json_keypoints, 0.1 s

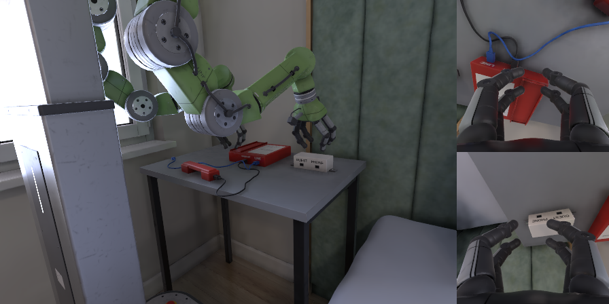R 498 -268 829, 38 -5 -92, 17 99 2, 46, tips 19 -31 147, 18 31 146, -18 31 147, -18 -31 147. L 472 58 802, 12 -2 -99, -27 96 -5, 28, tips 18 22 146, 18 -22 147, -18 -22 147, -18 22 147. Base. Camera -278 -592 1007, 72 65 -23, 66 -75 -7
{"right": {"points": [451.9, -261.9, 939.8, 492.1, -300.3, 828.4, 503.3, -235.5, 829.6], "thumb": [18.7, -31.2, 146.8], "index": [18.4, 30.7, 146.3], "middle": [-18.4, 30.8, 146.6], "ring": [-18.4, -30.7, 146.8]}, "left": {"points": [457.6, 60.5, 921.4, 465.1, 81.0, 801.0, 478.1, 34.8, 803.5], "thumb": [18.3, 22.3, 146.5], "index": [18.4, -21.8, 146.7], "middle": [-18.4, -22.3, 146.7], "ring": [-18.4, 22.2, 146.7]}, "base": [0.0, 0.0, 0.000]}

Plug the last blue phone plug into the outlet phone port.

{"right": {"points": [441.4, -273.4, 939.2, 484.4, -316.0, 830.5, 497.8, -251.8, 830.5], "thumb": [18.7, -31.8, 147.1], "index": [18.4, 30.2, 146.4], "middle": [-18.4, 30.2, 146.6], "ring": [-18.4, -30.5, 146.8]}, "left": {"points": [454.1, 106.6, 920.3, 469.5, 126.3, 800.4, 488.4, 81.6, 805.4], "thumb": [18.2, 22.6, 147.1], "index": [18.4, -22.3, 146.8], "middle": [-18.4, -22.9, 146.4], "ring": [-18.4, 22.9, 146.3]}, "base": [0.1, 0.0, 0.000]}
